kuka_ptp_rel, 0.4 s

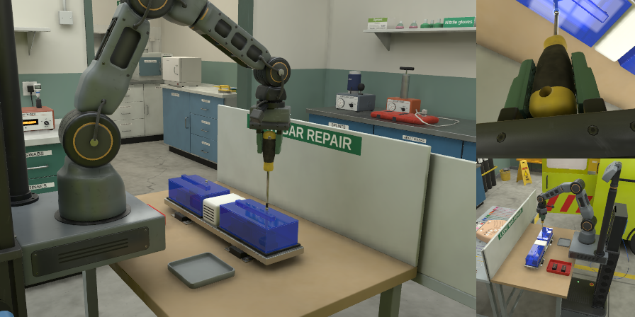R joints 10 18 106 0 56 126, 484 -74 269, 1 0 -100, -69 73 0, 33. Torso joints 581. Base. Camera -240 -952 513, 57 79 -23, 81 -58 2

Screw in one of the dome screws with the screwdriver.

PTP_REL {A1 0.08, A2 0.03, A3 -0.02, A4 0.14, A5 0.14, A6 35.86}
GRIP(16.2)
